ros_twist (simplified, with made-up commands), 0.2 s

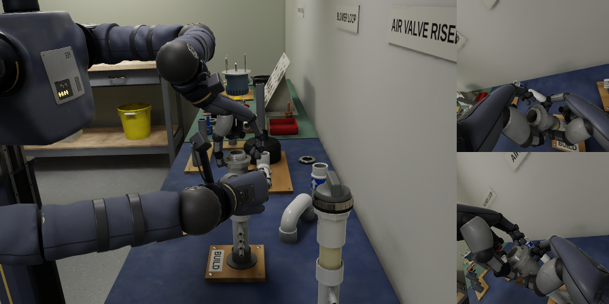R 525 -107 209, -33 89 -31, 94 34 0, 34, tips 15 21 124, 24 70 125, 6 70 125, -10 43 56, -22 41 51. L 524 -100 257, 0 0 -100, -77 -63 0, 65, tips 15 -7 124, 24 -87 125, 6 -87 126, -10 -40 66, -22 -39 60. Base. Camera 639 -834 540, -17 92 -35, 99 16 -5

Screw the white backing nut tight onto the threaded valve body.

right_twist: {linear: {x: 0.000, y: 0.000, z: 0.000}, angular: {x: 0.00, y: 0.00, z: 0.00}}
right_gripper: {position: 0.020}
right_thumb: {thumb_x: 0.006, thumb_y: -0.001, thumb_z: 0.003}
right_index: {index_x: 0.000, index_y: 0.000, index_z: 0.000}
right_middle: {middle_x: 0.000, middle_y: 0.000, middle_z: 0.000}
right_ring: {ring_x: 0.000, ring_y: 0.000, ring_z: 0.000}
right_little: {little_x: 0.000, little_y: 0.000, little_z: 0.000}
left_twist: {linear: {x: -0.010, y: -0.006, z: -0.009}, angular: {x: 0.00, y: 0.00, z: 0.00}}
left_gripper: {position: 0.065}
left_thumb: {thumb_x: 0.000, thumb_y: 0.000, thumb_z: 0.000}
left_index: {index_x: 0.000, index_y: 0.000, index_z: 0.000}
left_middle: {middle_x: 0.000, middle_y: 0.000, middle_z: 0.000}
left_ring: {ring_x: 0.000, ring_y: 0.000, ring_z: 0.000}
left_little: {little_x: 0.000, little_y: 0.000, little_z: 0.000}
cmd_vel: {linear: {x: 0.000, y: 0.000}, angular: {z: 0.00}}
